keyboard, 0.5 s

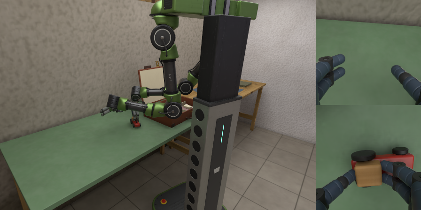R -170 612 1347, 1 100 0, 38 0 -93, 35, tips 0 -26 144, 12 26 146, -12 26 146. L -331 505 1203, -59 59 55, 69 2 72, 74, tips 0 46 146, 12 -45 147, -12 -45 147. Base. Camera 665, 1 35 94, 100 -2 0

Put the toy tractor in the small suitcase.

R> d4 r32 e2 j1 x15
